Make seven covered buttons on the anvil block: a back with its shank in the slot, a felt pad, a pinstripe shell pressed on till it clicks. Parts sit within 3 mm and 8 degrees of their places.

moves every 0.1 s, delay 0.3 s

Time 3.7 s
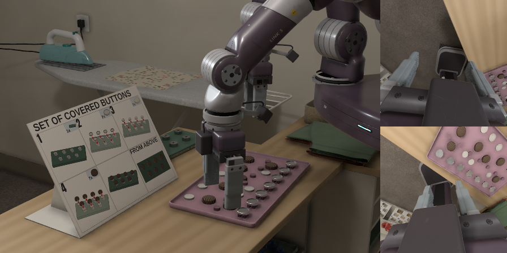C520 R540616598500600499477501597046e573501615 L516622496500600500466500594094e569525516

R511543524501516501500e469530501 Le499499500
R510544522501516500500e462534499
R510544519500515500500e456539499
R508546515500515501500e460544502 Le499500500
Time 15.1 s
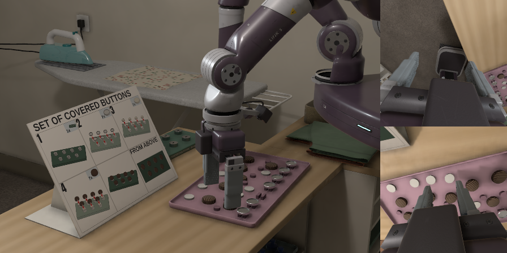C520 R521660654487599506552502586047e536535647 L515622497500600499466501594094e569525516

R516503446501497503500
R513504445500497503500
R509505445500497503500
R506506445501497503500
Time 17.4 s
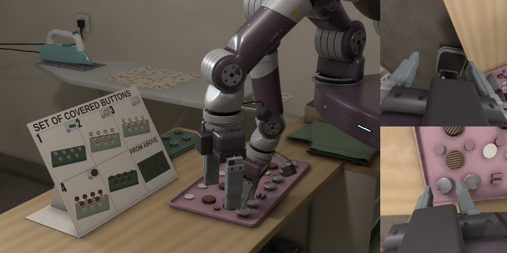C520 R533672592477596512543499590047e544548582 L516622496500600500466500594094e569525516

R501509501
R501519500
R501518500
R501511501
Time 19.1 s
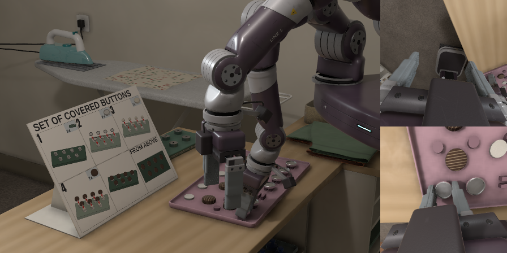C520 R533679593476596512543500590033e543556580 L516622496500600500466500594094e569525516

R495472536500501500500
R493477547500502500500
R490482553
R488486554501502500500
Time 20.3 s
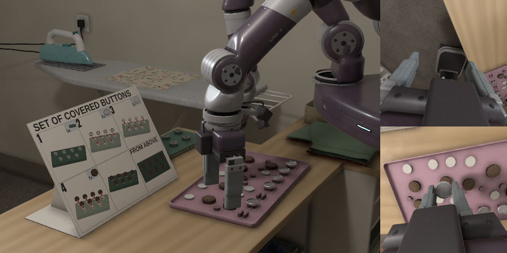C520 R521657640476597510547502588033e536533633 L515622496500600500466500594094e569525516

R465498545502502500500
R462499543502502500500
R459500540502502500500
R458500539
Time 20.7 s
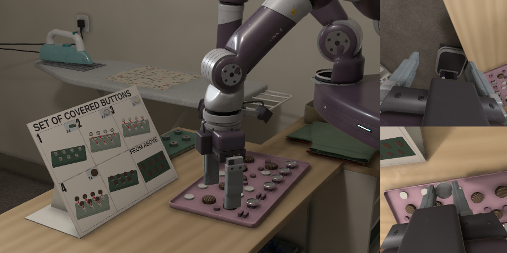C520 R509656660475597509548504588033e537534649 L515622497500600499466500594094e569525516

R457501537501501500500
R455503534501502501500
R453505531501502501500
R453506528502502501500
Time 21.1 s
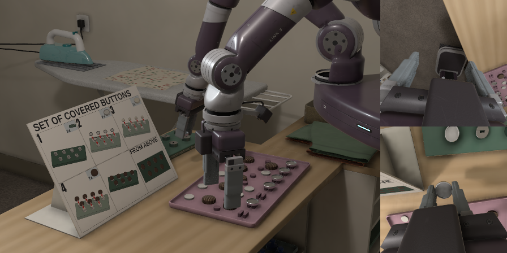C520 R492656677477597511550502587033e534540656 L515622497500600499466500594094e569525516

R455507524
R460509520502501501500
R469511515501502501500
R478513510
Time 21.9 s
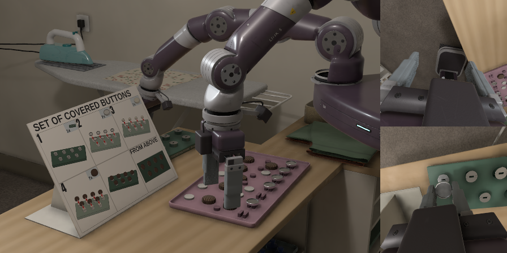C520 R458663698478597514554500584033e524573662 L515622497500600499466501594094e569525516

hold
hold
hold
hold
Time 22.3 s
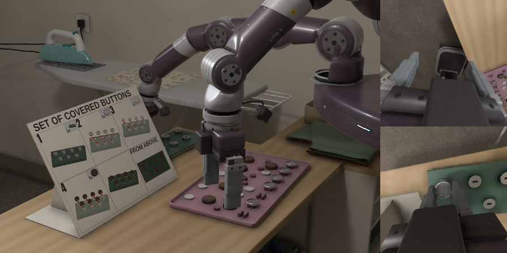C520 R457667698477596514554500584033e524578662 L515622497500600499466501594094e569525516

hold
R501498498
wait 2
R502498499
hold
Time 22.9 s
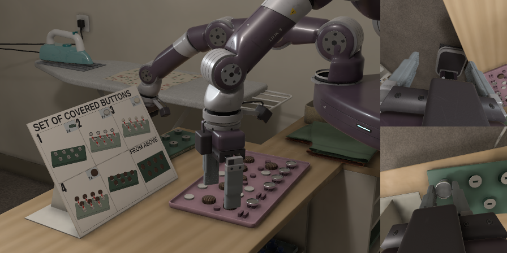C520 R457667698477596514554500584033e524578662 L515622497500600499466501594094e569525516

R502500499
R502508500
R502515501
R502515501
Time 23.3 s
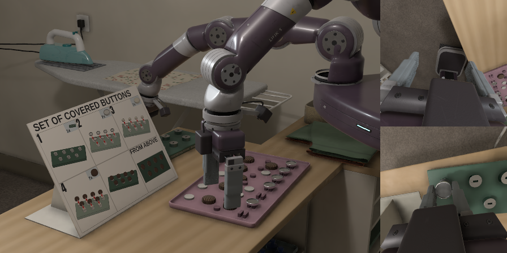C520 R457667698477596514554500584033e524578662 L515622497500600499466501594094e569525516

R501509500
R501506500
R502505499
R501504499
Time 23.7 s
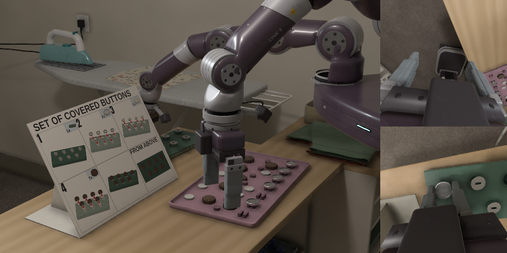C520 R457673698478596514554500584033e524584662 L515622497500600499466501594094e569525516

R501503499
hold
hold
R502500499500500500514
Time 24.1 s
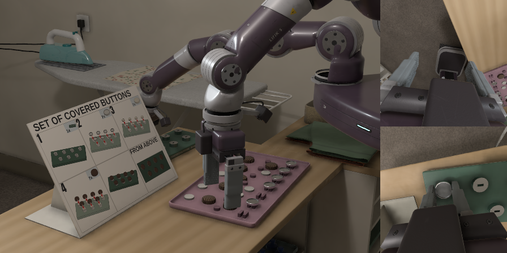C520 R457675698477596514554500584033e525587661 L515622497500600499466501594094e569525516

hold
hold
hold
R502495499
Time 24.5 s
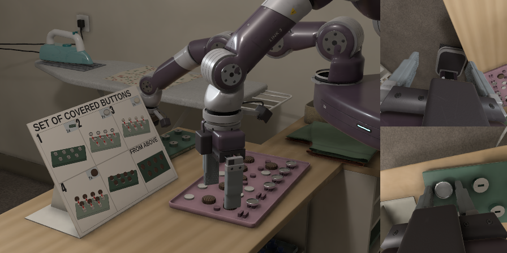C520 R457676698477596514554500584047e525588661 L515622497500600499466501594094e569525516

R502487499
R503478499
R513474495
R526475489499499500500
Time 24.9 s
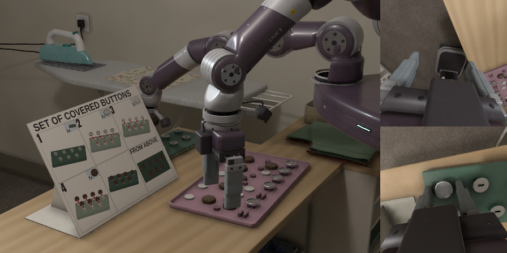C520 R457675698477596514554500584047e525588661 L515622497500600499466501594094e569525516

R539479482
R548484477499498499500
R551488473498498499500
R551491471498498499500e510461494 Le499502500
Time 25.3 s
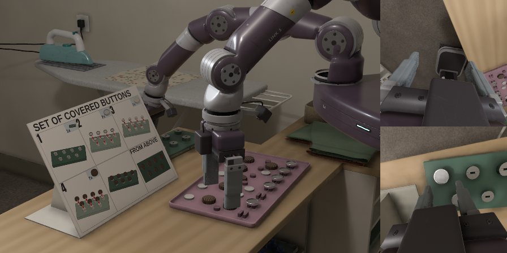C520 R464665695476596514553501585047e525570662 L515622497500600499466501594094e569525516

R550494469
R548495467499498499500
R547496465
R546496463499498499500
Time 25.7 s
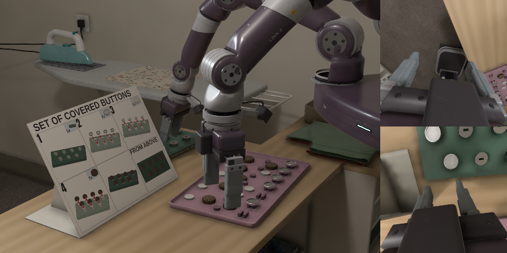C520 R485661683476596512551502586047e530549660 L515622497500600499466501594094e569525516

R544497461498498499500
R541498459
R539499456498498500500
R538500455497498500500
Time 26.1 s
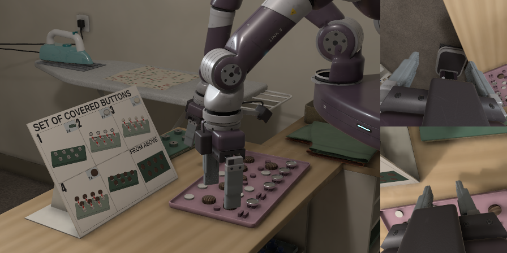C520 R504660668476596511549502587047e534539654 L515622497500600499466501594094e569525516

R536501453498498500500
R534502452499498499500
R532503451500498499500
R529504451501499499500
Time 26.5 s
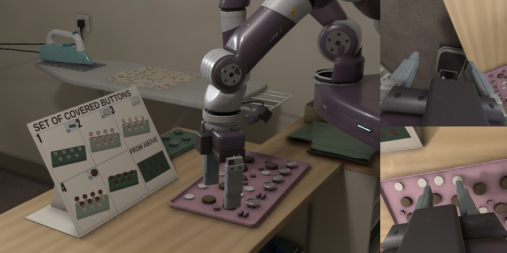C520 R521660647476597508547504588047e535536642 L515622497500600499466501594094e569525516

R528505451502499499500
R525506450502498499500
R522508453501498498500
R518510458
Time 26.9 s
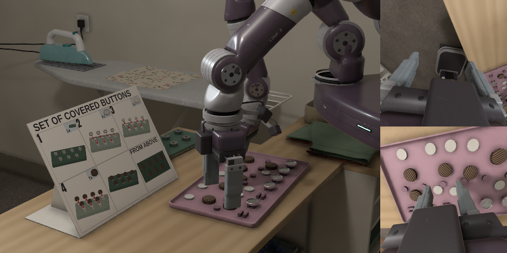C520 R531661629477597509546502589047e533538626 L515622496500600499466501594094e569525516

R514513467500499499500
R510515476
R505514487499499500500
R502512496
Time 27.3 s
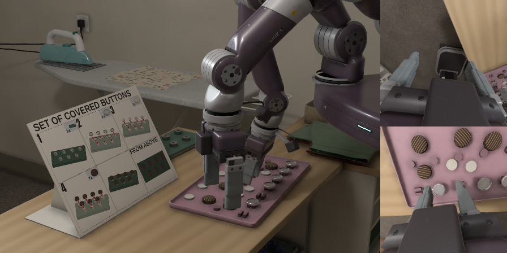C520 R539665610478597511544500590047e538542599 L516622496500600500466500594094e569525517

R500508500
R500505500
hold
hold
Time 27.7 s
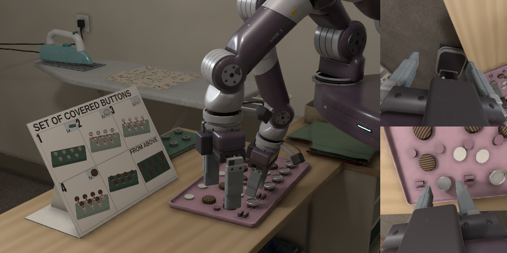C520 R541671606478597511543499590047e541548590 L515622496500600500466500594094e569525517

hold
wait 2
R500500502
hold
hold
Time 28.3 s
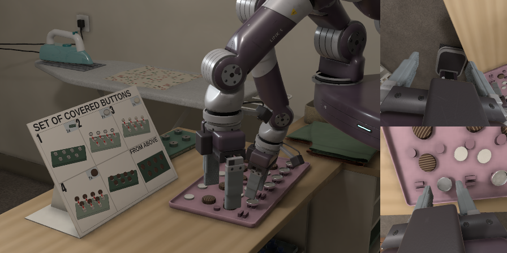C520 R541672605478597511543500590047e540550590 L516622496500600500466500594094e569525516

hold
R501510501
R501520501
R500518501
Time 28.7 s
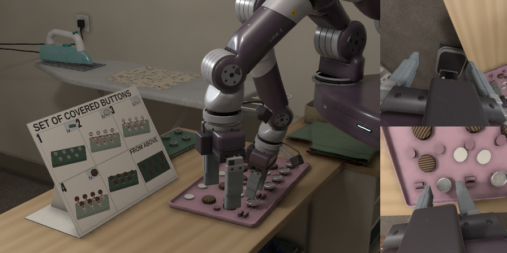C520 R540672606478597511543500590047e540550590 L515622496500600500466500594094e569525516

R500510500
R501505500
R502503500
hold
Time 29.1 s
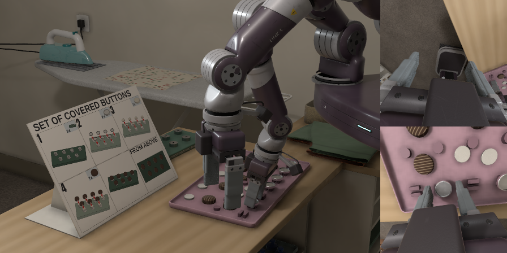C520 R540678606478597511543500590047e539556590 L515622496500600500466500594094e569525516

hold
R500499501500500500479
hold
hold
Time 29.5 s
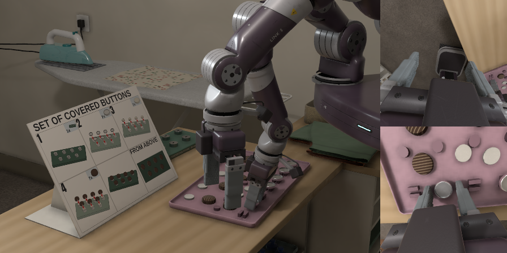C520 R540680606478597511543500590047e538558589 L516622496500600500466500594094e569525516

hold
R501498500
R501489500500500500492
R500478501
R498471509e497471513 Le499501501
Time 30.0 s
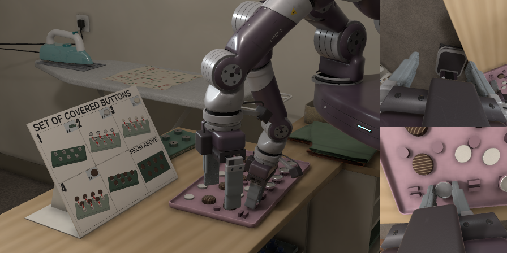C520 R540679606478597511543500590033e538558589 L515622496500600500466500594094e569525516

R494470519500501500500
R488473531499501500500
R484477541499501501500
R481481547499502501500
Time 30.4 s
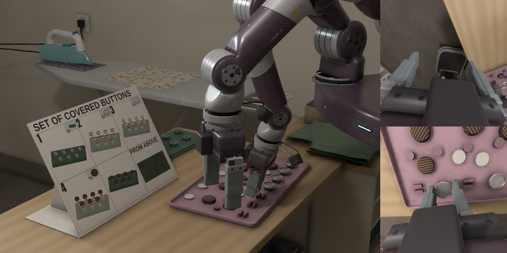C520 R540670608478597510543500590033e539550592 L516622496500600500466500594094e569525516

R479485548499502501500
R478488548499502501500
R476490549499502501500
R475492549
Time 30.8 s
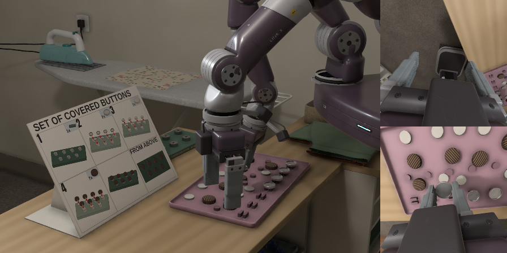C520 R533661625478597508544502590033e534539615 L515622496500600500466500594094e569525516

R474493548
R473494547502502500500
R472495547
R470496547503502500500
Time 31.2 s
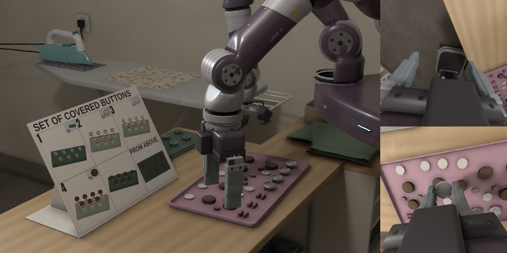C520 R523658646478597507546505589033e536534639 L515622496500600500466500594094e569525516

R469497546503502500500
R468498545502502500500
R467498544502502500500
R466499543502502500500
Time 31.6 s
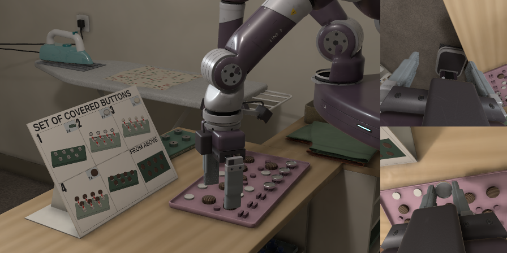C520 R511656665478597510548502588033e538533652 L515622497500600499466500594094e569525516

R465500543501502500500
R464501542
R463502540501502501500
R462504538
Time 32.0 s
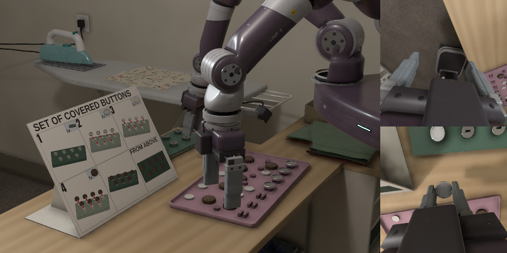C520 R497656683480597512550500586033e536538659 L515622497500600499466500594094e569525516

R462505536501502501500
R464507533
R468509528501501501500
R475512521501501501500
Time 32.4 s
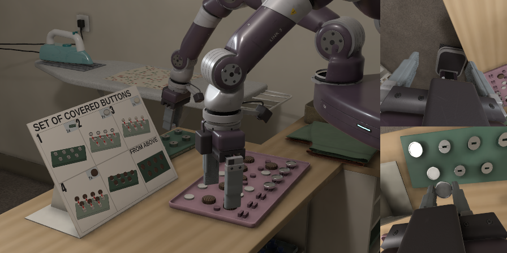C520 R481658700480597512552500585033e532550666 L515622497500600499466501594094e569525516

R483514514
R491513507
R498511502
R501508500
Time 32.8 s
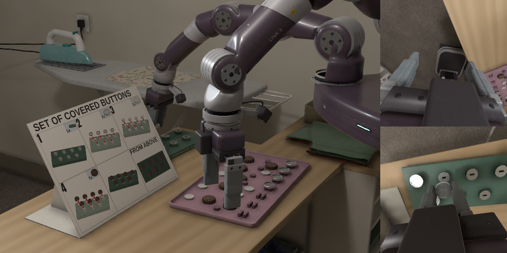C520 R469662711481597512553500585033e529568670 L515622497500600499466501594094e569525516

R502504499
R501501499
hold
hold
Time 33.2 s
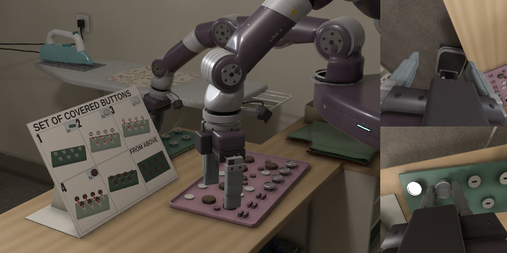C520 R467667713480597513553500584033e529577671 L515622497500600499466501594094e569525516

hold
hold
R502498499
R502497498
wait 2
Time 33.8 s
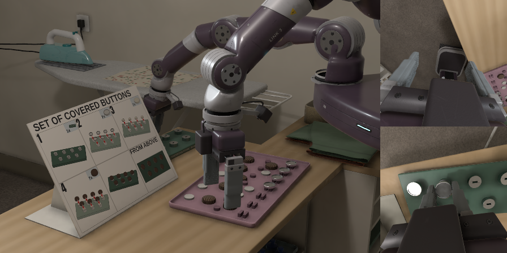C520 R467667712480597513554500584033e529578670 L515622497500600499466501594094e569525516

hold
R502508499
R502516499
R502516500
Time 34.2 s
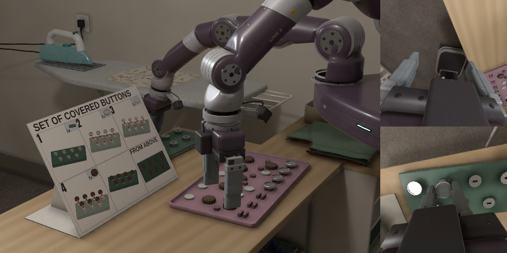C520 R467667712480597513554500584033e529577670 L515622497500600499466501594094e569525516

R501509500
R502506499
R502505499
R501503499
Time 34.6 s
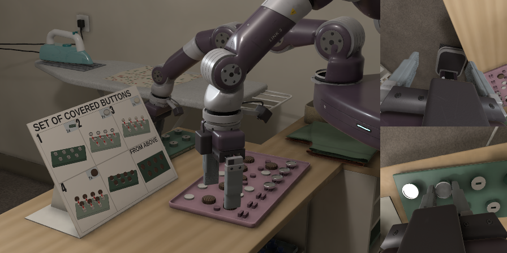C520 R468672712480597513554500584033e529583670 L515622497500600499466501594094e569525516

R501502499
hold
R502500500
hold
